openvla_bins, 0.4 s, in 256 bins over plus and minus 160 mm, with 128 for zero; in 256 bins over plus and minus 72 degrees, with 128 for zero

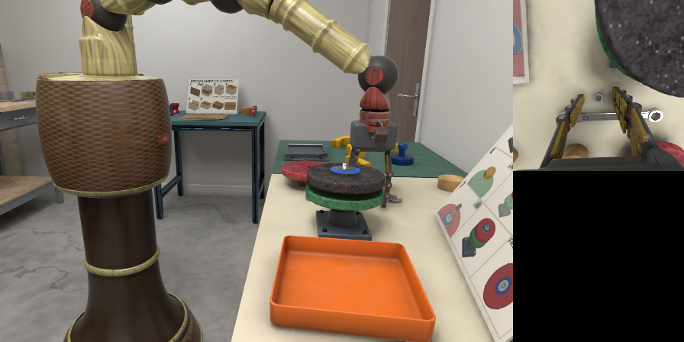R 259 64 858, 0 96 28, -100 -2 6, 60. Camera 324, 0 -96 -28

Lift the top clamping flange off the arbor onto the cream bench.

128 123 127 128 128 128 134
